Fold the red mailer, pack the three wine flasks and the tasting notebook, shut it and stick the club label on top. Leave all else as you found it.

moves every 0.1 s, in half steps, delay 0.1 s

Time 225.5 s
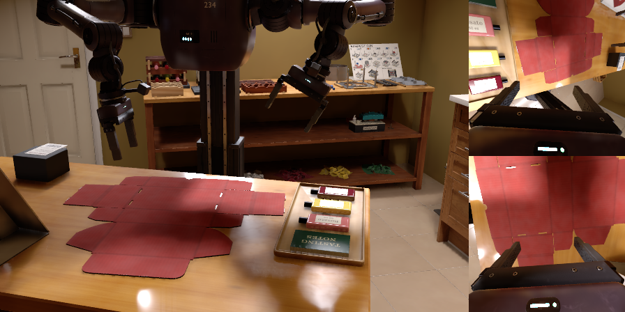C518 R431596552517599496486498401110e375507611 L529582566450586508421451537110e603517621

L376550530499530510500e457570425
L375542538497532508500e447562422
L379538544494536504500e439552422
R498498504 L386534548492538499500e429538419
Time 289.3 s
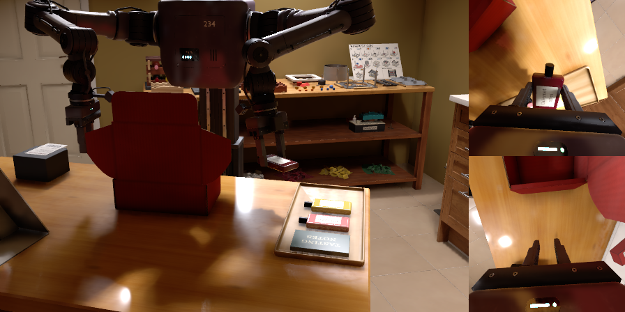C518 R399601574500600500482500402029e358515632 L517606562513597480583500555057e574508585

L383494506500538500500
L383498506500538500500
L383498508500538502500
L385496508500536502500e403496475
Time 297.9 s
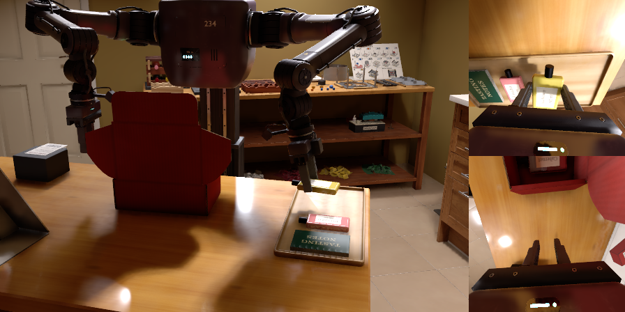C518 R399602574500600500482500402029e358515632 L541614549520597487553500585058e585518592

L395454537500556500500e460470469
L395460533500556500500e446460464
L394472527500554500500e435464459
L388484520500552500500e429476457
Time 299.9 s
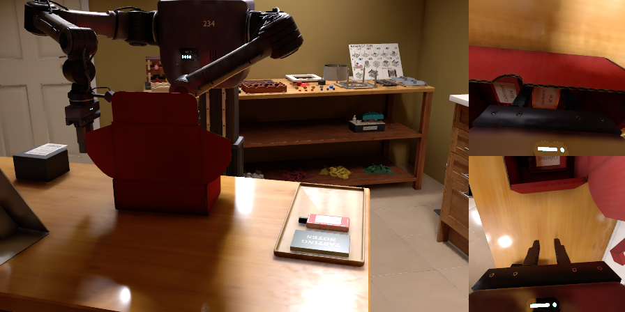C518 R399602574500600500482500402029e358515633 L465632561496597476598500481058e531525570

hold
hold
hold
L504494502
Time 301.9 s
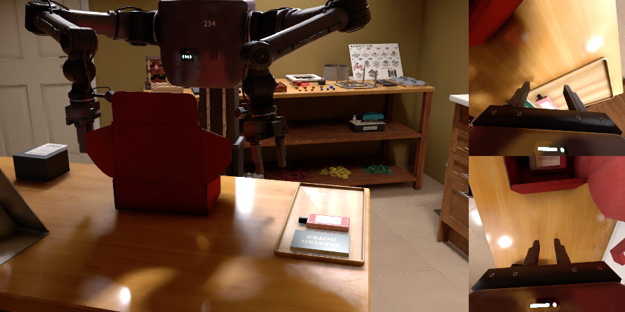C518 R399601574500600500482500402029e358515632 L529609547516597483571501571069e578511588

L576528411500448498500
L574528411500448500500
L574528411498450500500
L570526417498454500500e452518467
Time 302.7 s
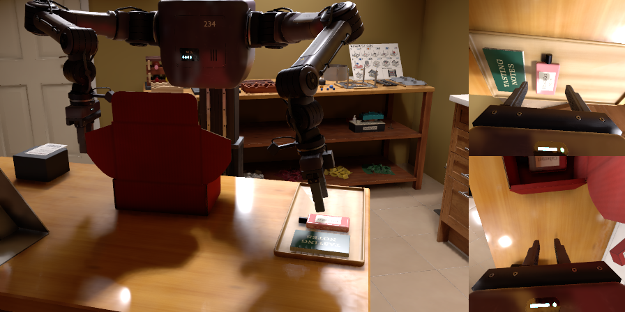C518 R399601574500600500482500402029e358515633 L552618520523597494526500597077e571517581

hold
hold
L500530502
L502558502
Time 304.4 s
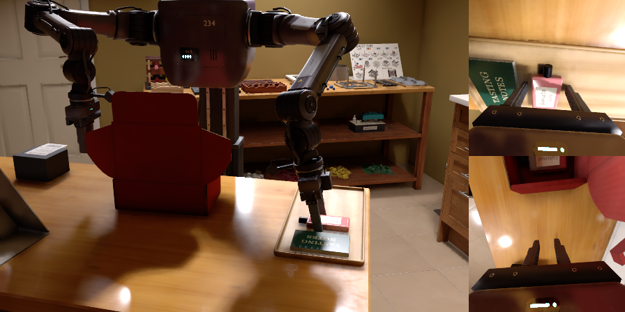C518 R399602574500600500482500402029e358515632 L552632520523597494526500597076e568524579

hold
hold
hold
hold
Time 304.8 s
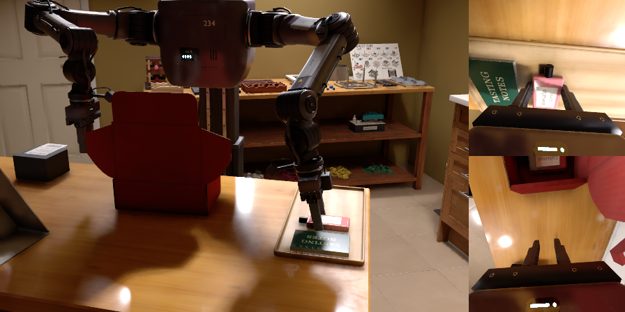C518 R399602574500600500482500402029e358515632 L552632520523597494526500597058e568524579

L502494504500500500493
L502484504
L496464504
L489440509
L487442511500500498504
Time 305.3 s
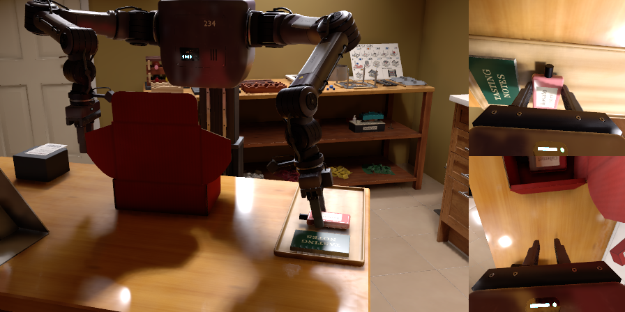C518 R399602574500600500482500402029e358515632 L552625521523597494526500597057e570521581

L491470507
L498492504500500500500
hold
hold
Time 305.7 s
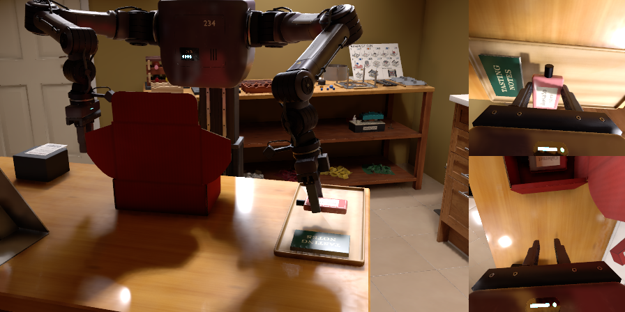C518 R399602574500600500482500402029e358515632 L550621521523597494526500597057e570519581

hold
hold
hold
L500498502
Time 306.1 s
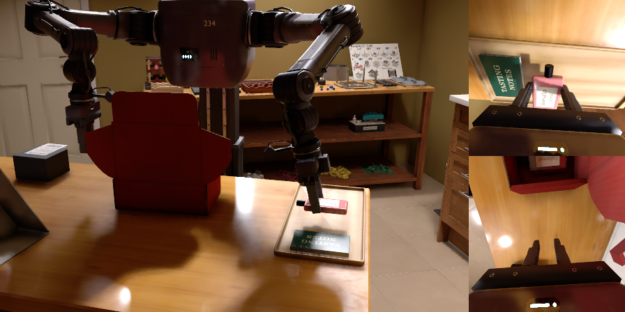C518 R399602574500600500482500402029e358515633 L551621521523597494526500597057e570519581

hold
L482490523500510500500
L454472559500530500500e517476513
L434460584500544500500
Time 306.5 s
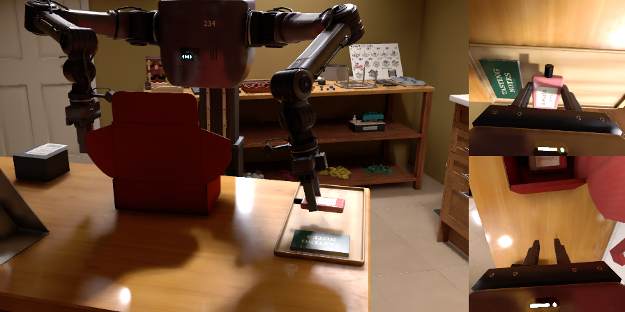C518 R399602574500600500482500402029e358515633 L546619527522597492536500593057e573517583

L430456591500548500500
L428458589500548500500
L428460585500548500500
L424464579500548500500e488478497
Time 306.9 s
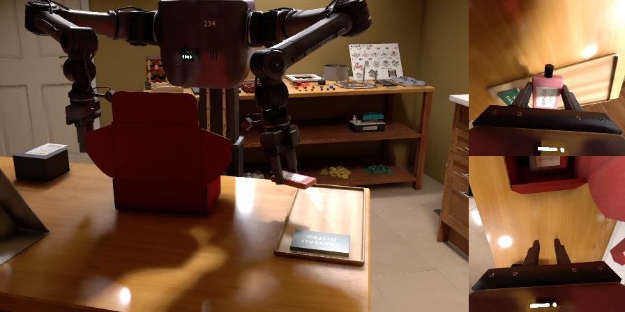C518 R399601574500600500482500402029e358515633 L528609548517597482571501570057e578512587

L417470568502548500500e469476484
L404480552502546500500e444482468
L392490531500544500500e425486459
L384496520500544500500e413490458
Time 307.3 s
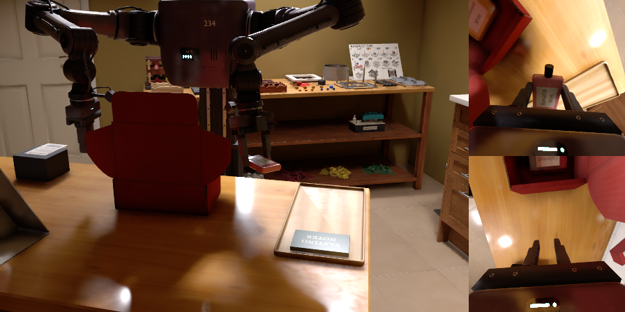C518 R399602574500600500482500402029e358515632 L509605557511597478589500545057e567508581

L383496516500544500500e408496462
L383496516500544502500e410498470
L384496518500544502500e409496478
L386498518500544502500e409500484
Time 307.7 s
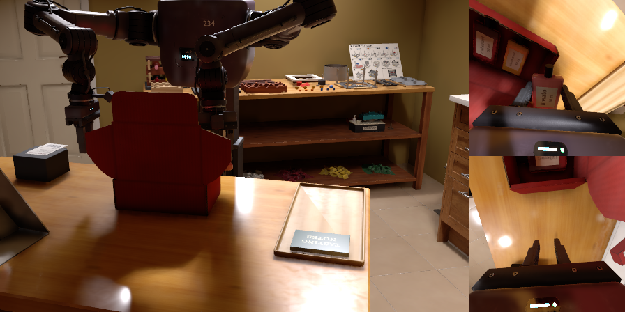C518 R399602574500600500482500402029e358515632 L483605560503597477599500513057e547506574

L385496516500544502500e408502490
L399512515500536500500e414508494
L421538513498526502500
L449570507498516502500
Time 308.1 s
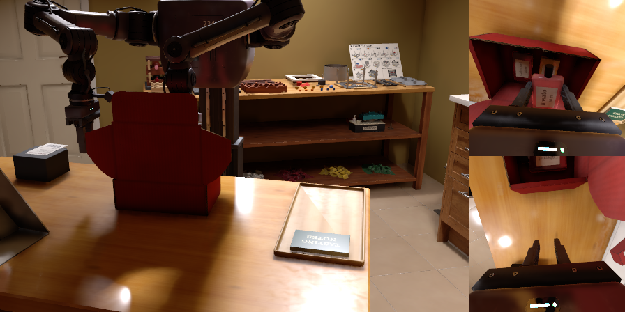C518 R398602574500600500482500402029e358515632 L458611563496597476599500483057e528509572

L472596502
L490590501500502502500
L500552502
L504522500
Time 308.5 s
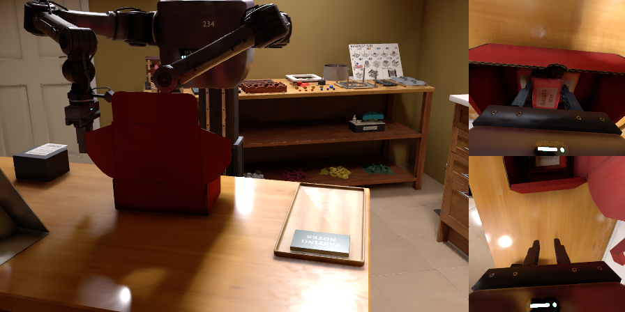C518 R399602574500600500482500402029e358515632 L455626563495597477598500481057e521520571

L506510502
L504504502500500500511
hold
hold
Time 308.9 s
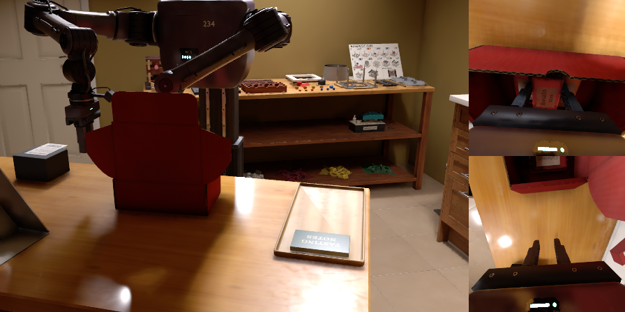C518 R399602574500600500482500402029e358515633 L455628563495597477598500481057e521521571

hold
hold
hold
L504488502
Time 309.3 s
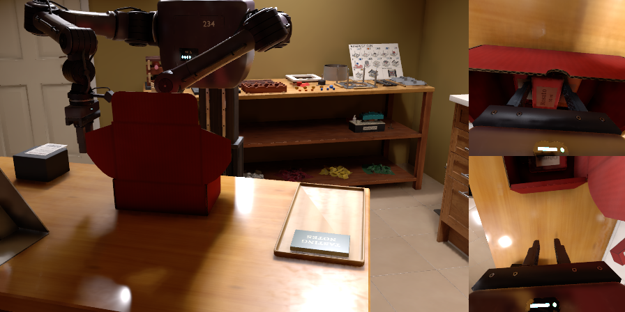C518 R399602574500600500482500402029e358515632 L455628563495597477598500481068e521521571

L504468502
L506438502
L510410505e518444505
L532414504500490500500
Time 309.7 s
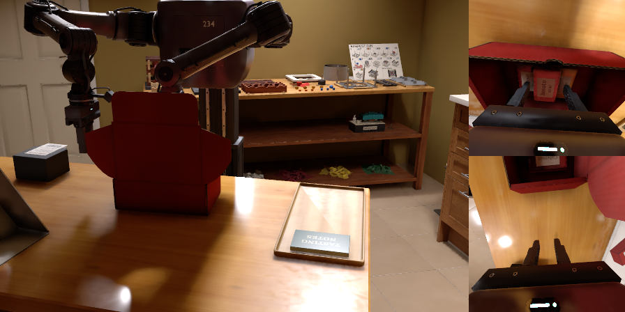C518 R399602574500600500482500402029e358515632 L457612563495597476598501482068e524513572

L566442499500476500500
L597472489500464500500
L615488484500460500500
L623496484500458498500
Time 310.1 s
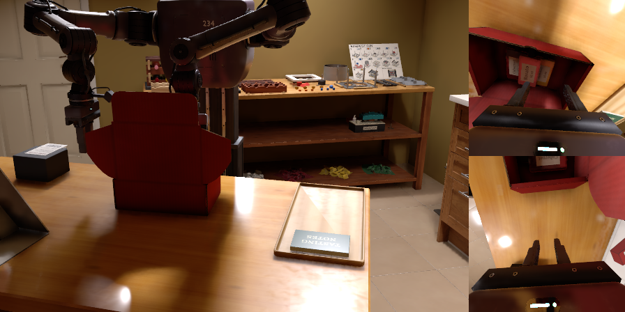C518 R399602574500600500482500402029e358515632 L478607561501597476600501509068e541508573

L621498484500458498500e587496518
L619498484500458500500e588496526
L619498486500456500500
L619498484500456498500
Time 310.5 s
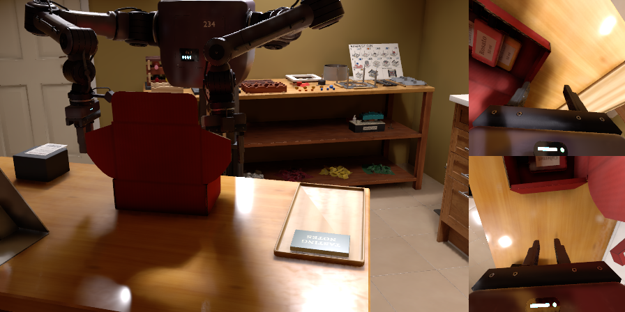C518 R399602574500600500482500402029e358515633 L505607557509597478591501542068e562508579

L618500480500458498500
L601504463500460500500
L580510437500462500500e527508516
L560514414500462498500
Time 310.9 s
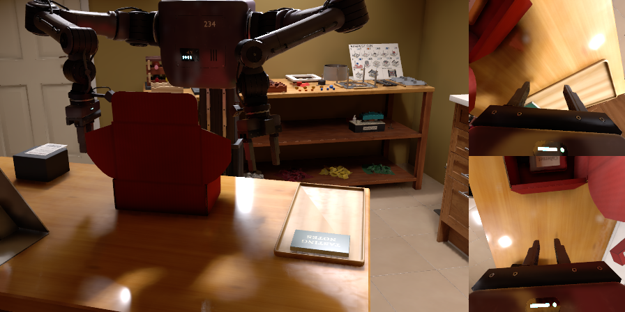C518 R399601574500600500482500402029e358515632 L524608549515597482576501565068e576511586

L547518397500464498500
L539520392500464500531
L540520390500464500500
L541518393498466500500
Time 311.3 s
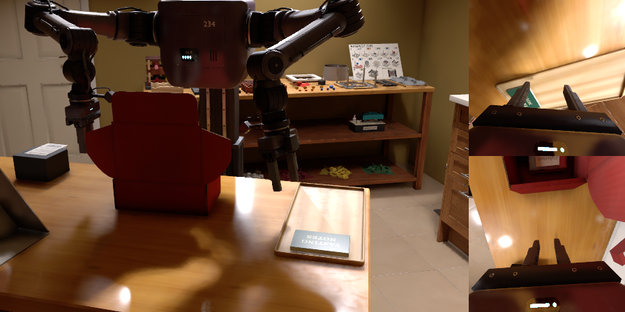C518 R399602574500600500482500402029e358515632 L536613522520597489552499585068e569514581

L539518396498466500500e423524461
L532516410498470500500e412524462
L521510433498478500500
L513506453498486500500
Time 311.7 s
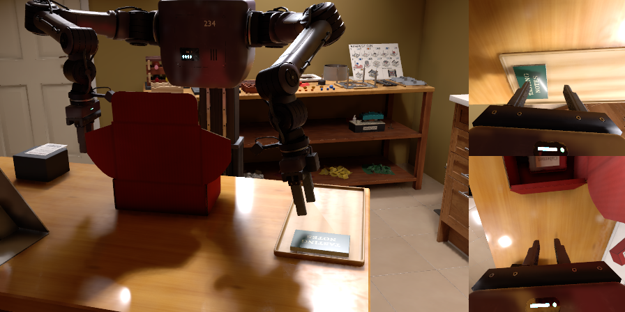C518 R399602574500600500482500402029e358515633 L543616505522597493535499594069e554519574

L513506461498488500500
L517508463500486500500
L514506467500488500500
L503500482
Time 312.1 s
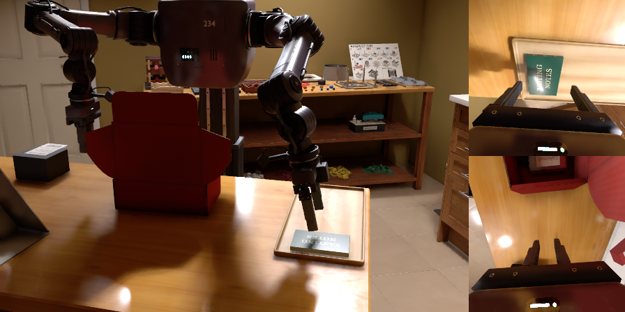C518 R399602574500600500482500402029e358515633 L546618495523597495525499597099e539528571

hold
hold
hold
L503498508498500500500
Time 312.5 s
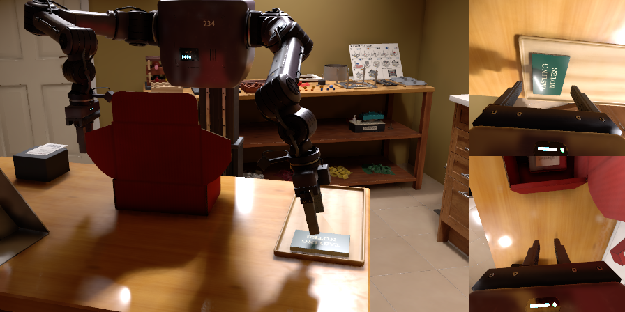C518 R399601574500600500482500402029e358515633 L546618495523597494525500597099e537529571

hold
hold
L505528510
L509556513
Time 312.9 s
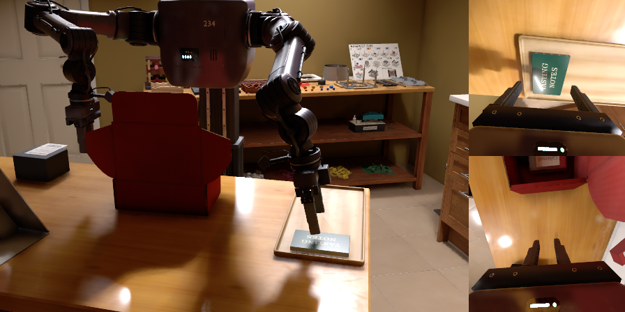C518 R399602574500600500482500402029e358515633 L546621495523597494525500597099e537531571

L507556513
L503540508
L499526508
L499512508
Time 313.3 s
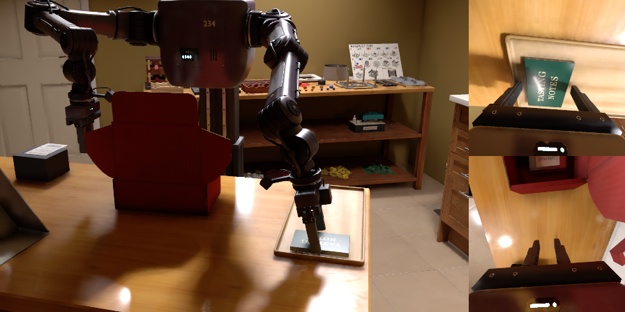C518 R399602574500600500482500402029e358515633 L547631495523597494525500597099e532540572

L501502510
L501500510
hold
L501500508500500500481
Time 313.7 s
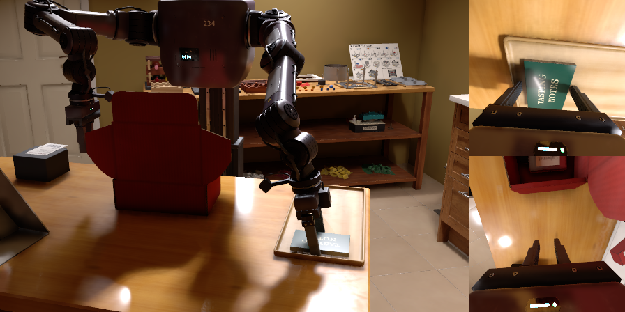C518 R399601574500600500482500402029e358515633 L547632495523597494525500597099e532541572

hold
L501500510
hold
hold
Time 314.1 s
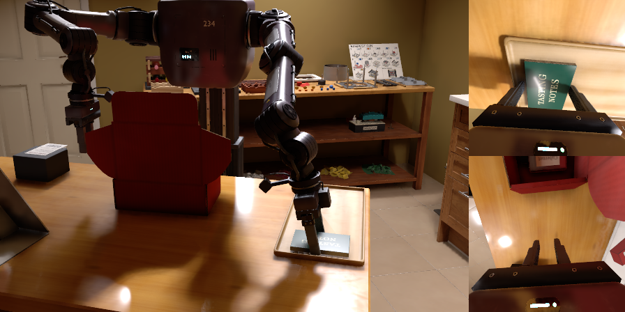C518 R399602574500600500482500402029e358515633 L547632495523597494525500597085e531541572

hold
L503498510
L503490510500500500494
L503476510
L497452518
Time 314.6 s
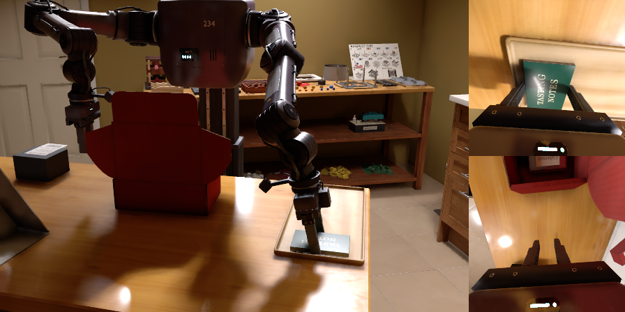C518 R399602574500600500482500402029e358515633 L547630495523597494525500597084e533539571

L490436525
L493450522
hold
hold
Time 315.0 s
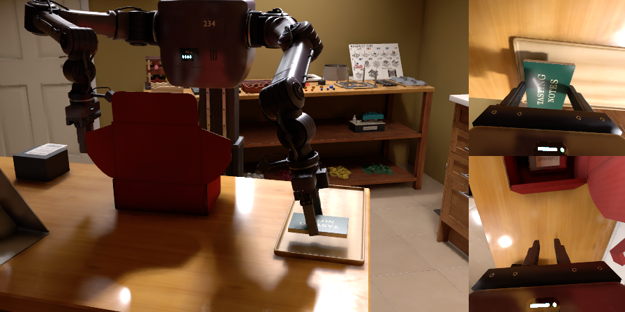C518 R399601574500600500482500402029e358515633 L546621498523597494525500597084e543529571

hold
L500498504
L499496510
L492492532500508500500
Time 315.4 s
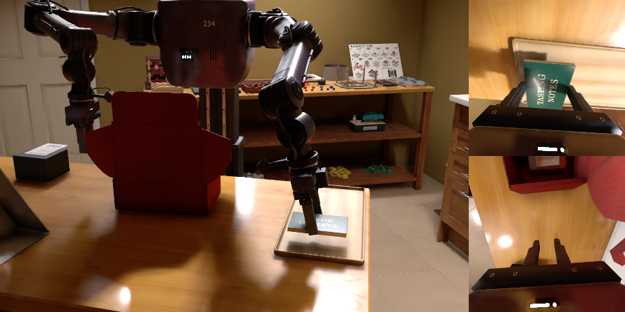C518 R399602574500600500482500402029e358515633 L545621498523597494525500597084e544529571

L484484553500516500500
L480480563500518500500
L475480570500522500500
L468478586500528500500
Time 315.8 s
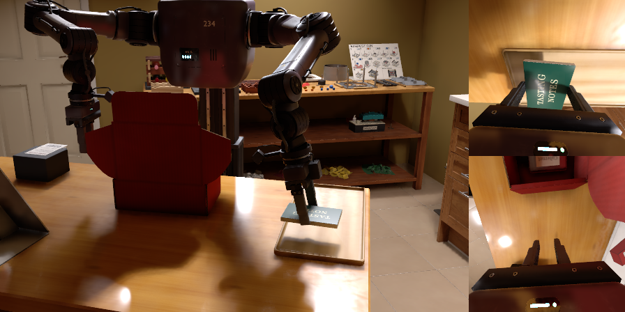C518 R399601574500600500482500402029e358515633 L541618510522597490539500592084e560521576

L461472600500532500500
L459470607502534500500
L456470611502536500500
L456470611502536500500e534482524
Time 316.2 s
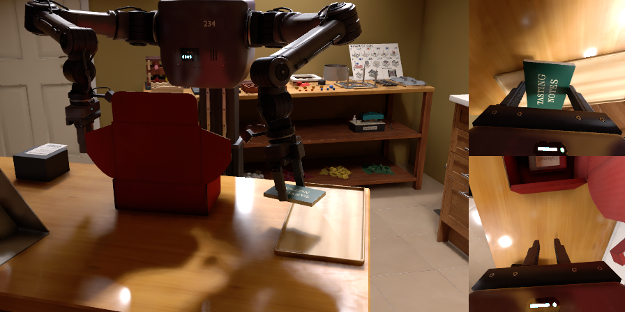C518 R399602574500600500482500402029e358515633 L533612530520597485558500581084e574517583

L457472607502536500500e519476517
L451474601502536500500e505476508
L438478586502538500500e476466492
L416486558502540500500e444464472
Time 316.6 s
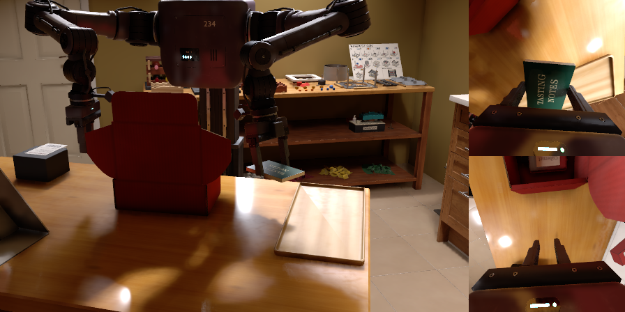C518 R399601574500600500482500402029e358515632 L522606552514597480579501562084e575510586

L395494533502542500500e419478458
L384498520500544500500e411488458
L382498518500544500500e408492464
L382496518500544500500e408496470
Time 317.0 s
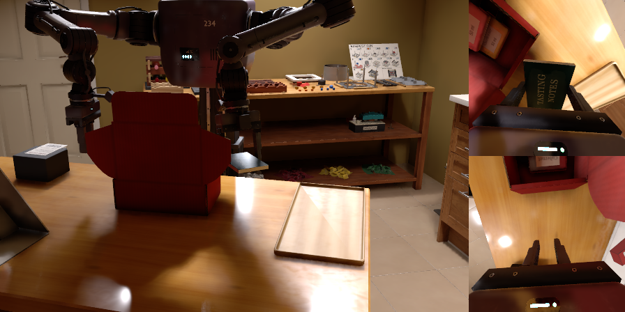C518 R399602574500600500482500402029e358515632 L499605558508597477594500533084e557506577

L384496518500544502500e407496478
L386496518500544502500
L389502516500544502500
L401516515500538502500
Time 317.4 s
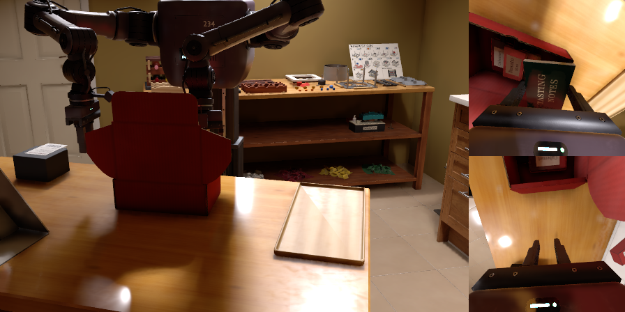C518 R399602574500600500482500402029e358515632 L470605562499597476600500495084e536506573

L417536510500530502500
L447572506500516500500
L476588504
L494562502498500502500
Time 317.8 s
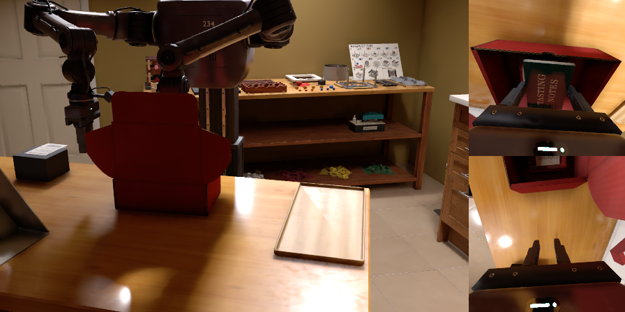C518 R398602574500600500482500402029e358515632 L456619563496597477598500481084e523515572

L502528500
L506512502
R504492502500486500515e509486491 L504506502500500500511
R508472497500446500500e517450489 L502502502
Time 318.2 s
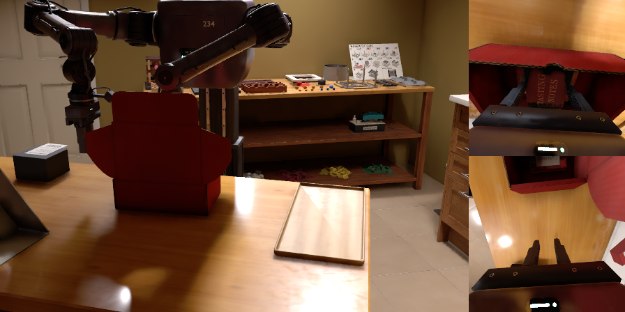C518 R399601574500600500483500401029e358514632 L456624563495597476598500481084e522518571

R515454491500410500500e527422488 L502492502
R517448491500398500500e529432490 L504472502
R517448491500396500500e523454492 L506448502500500500460
R517450491500396500500e521466491 L512422503502504500460
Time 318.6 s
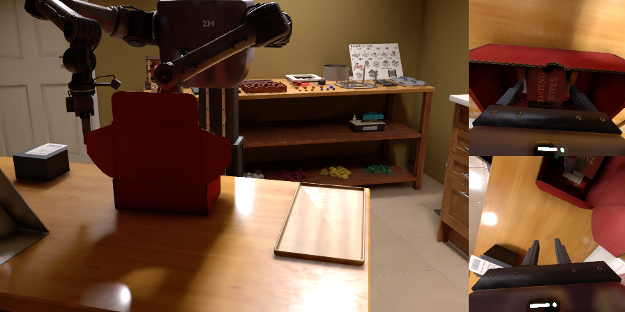C518 R401592572500600500548500412044e363500631 L456620563495597477598500481095e523515572

R517452491500396500500e521466491 L522402502504516498460
R519456489500396500500e523468490 L547400491513540493460
R521460483496394498500e523472492 L567404483519560487461
R526466478492394495500e516478497 L578408477521570487500
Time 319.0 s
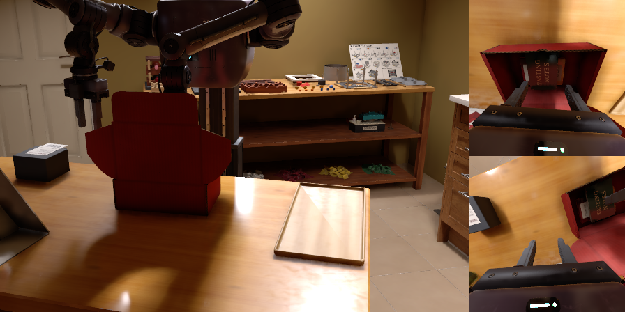C518 R405582569501600500596499473044e367493631 L463599562495599484592498461061e537501575

R526468474489396491500e510482501 L576412473521572489500e560442530
R526470470489398489500e512484497 L577422463514578497500e560444536
R526474466489398489500e519484487 L575432453506584506500e572468533
R525480460487398491500 L576442439499586516500
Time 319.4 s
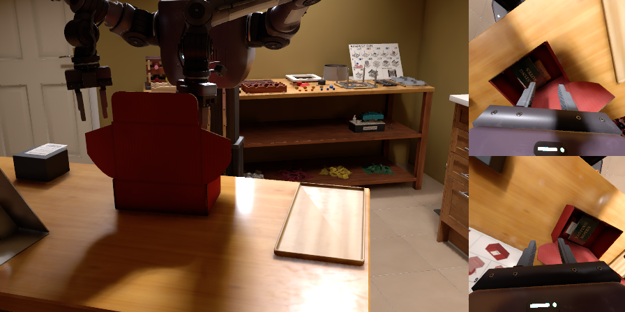C518 R411575561511599496581494559044e370488630 L481579553493600499548503412044e553490582

R519486455487402491500e520506471 L569456427496586522500
R506500446487408487500e521518461 L546482415496584524500
R492512443489422485500e521526455 L520502417496574522500
R488510465493456491500e514522467 L501506452497544512500
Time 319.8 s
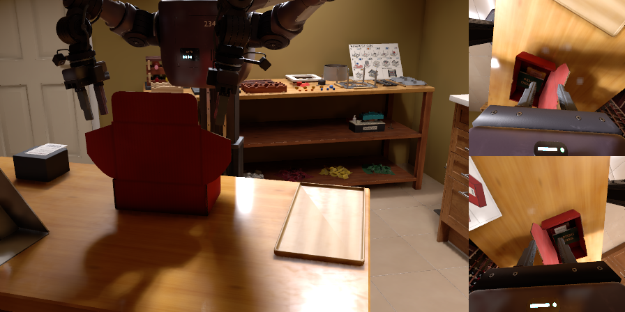C518 R413574550523597498525496597044e374491623 L492574536477597506488504401044e561491585

R493504491496486496500 L495502488
hold
hold
hold
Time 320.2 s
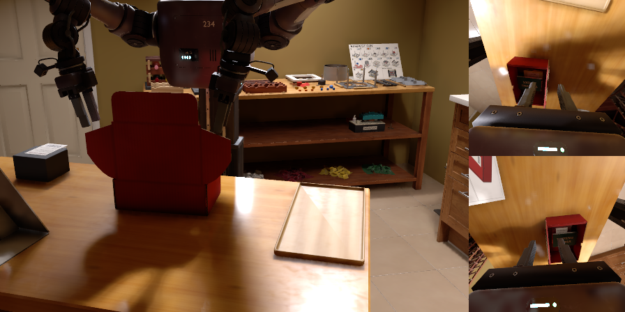C518 R412575548525597498518498598044e374492623 L492574534476597507481503402044e560491585

hold
hold
R500500500
R500500502
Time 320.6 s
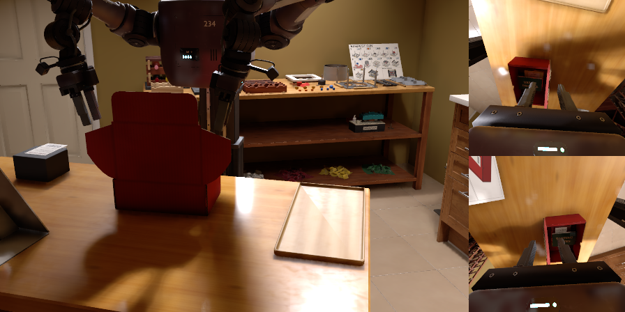C518 R412575548525597498518497598044e374492623 L492575533476597507482503402044e560491585

L500498504
hold
R502498502
hold
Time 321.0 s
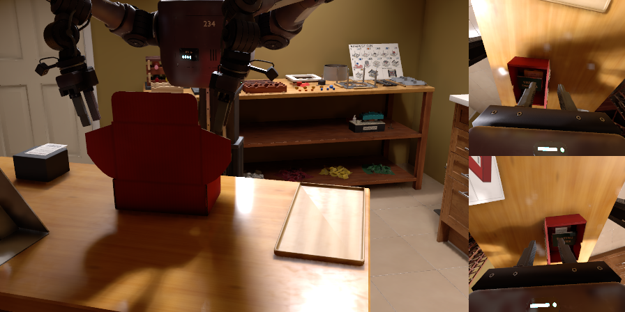C518 R412575548525597498519498598044e374492623 L492575534476597507482503402044e560491584

hold
R500500502 L500502502
R500500504e507498488 Le492496493
R500500504e505492486 Le493490491
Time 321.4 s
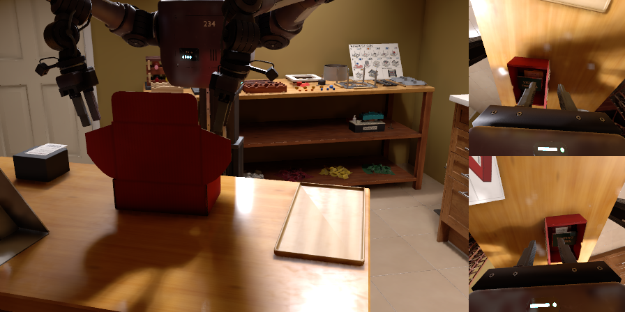C518 R412575548525597498519497598044e374492622 L492575533476597507482503402044e559491584

Re503488486 Le493488489
R500502504500500500500e503486484 Le493486487
Re503484484 Le493482487
Re503484486 Le493482487
